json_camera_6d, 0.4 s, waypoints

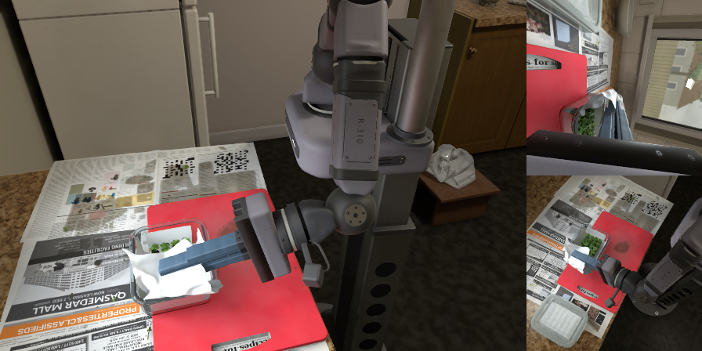R -135 135 615, -95 31 4, -28 -77 -57, 2. Camera 570, 0 -81 -58
{"arm": {"position": [-0.135, 0.135, 0.615], "rotation": [0.150, 0.553, -0.820, -0.279, -0.772, -0.571], "gripper": 0.002}}

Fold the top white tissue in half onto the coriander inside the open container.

{"arm": {"position": [-0.126, 0.157, 0.592], "rotation": [0.363, 0.517, -0.775, -0.248, -0.748, -0.616], "gripper": 0.004}}
